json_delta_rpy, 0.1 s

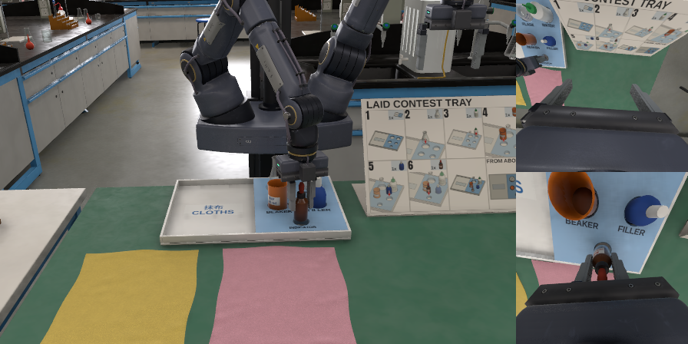R 475 44 874, 0 0 -100, -26 97 0, 33. L 437 361 1187, 0 0 -100, 0 100 0, 110. Base. Camera 1477 -69 1404, -91 1 -41, 2 100 -2

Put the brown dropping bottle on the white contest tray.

{"right": {"position": {"x": 0.4, "y": -0.5, "z": -4.1}, "rotation": {"roll": -0.2, "pitch": 0.2, "yaw": 0.0}, "grip": 0.28}}
